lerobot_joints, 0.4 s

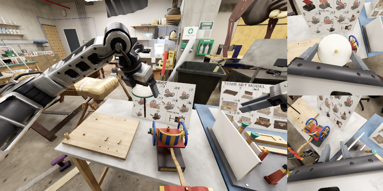R joints 76 71 -52 101 -75 80 -22, 480 -287 286, 37 49 -79, 79 -61 0, 32. L joints 91 34 -61 109 -103 97 45, 476 86 317, 47 -22 -86, -43 -90 0, 100. Torso joints 471. Base. Camera 129 18 490, 86 17 -49, 20 -98 0
{"right_j1.pos": 75.9, "right_j2.pos": 70.6, "right_j3.pos": -52.1, "right_j4.pos": 101.0, "right_j5.pos": -75.5, "right_j6.pos": 79.7, "right_j7.pos": -21.8, "right_grip.pos": 29, "left_j1.pos": 90.9, "left_j2.pos": 34.1, "left_j3.pos": -60.6, "left_j4.pos": 109.0, "left_j5.pos": -103.2, "left_j6.pos": 97.1, "left_j7.pos": 44.8, "left_grip.pos": 91, "t1.pos": 470.6, "forward.pos": 0.0, "left.pos": 0.0, "turn_left.pos": 0.0}

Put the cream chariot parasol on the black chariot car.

{"right_j1.pos": 75.9, "right_j2.pos": 70.6, "right_j3.pos": -52.0, "right_j4.pos": 101.0, "right_j5.pos": -75.4, "right_j6.pos": 79.7, "right_j7.pos": -21.9, "right_grip.pos": 29, "left_j1.pos": 90.7, "left_j2.pos": 18.9, "left_j3.pos": -64.9, "left_j4.pos": 96.1, "left_j5.pos": -104.9, "left_j6.pos": 92.3, "left_j7.pos": 36.6, "left_grip.pos": 82, "t1.pos": 470.6, "forward.pos": 0.0, "left.pos": 0.0, "turn_left.pos": 0.0}
